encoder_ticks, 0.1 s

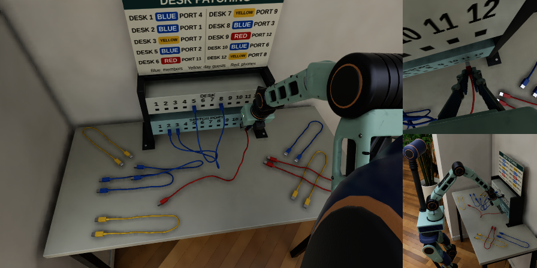R joints -1 37 7 103 -11 16 6, 636 67 107, 41 6 -91, 15 -99 1, 13. Torso joints 402. Base. Camera -2 252 820, 64 -1 -77, 1 -100 2
2042,2464,2127,3224,1926,2229,2117,13,402,0,0,2048

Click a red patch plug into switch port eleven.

2043,2462,2126,3236,1926,2208,2118,0,402,0,0,2048
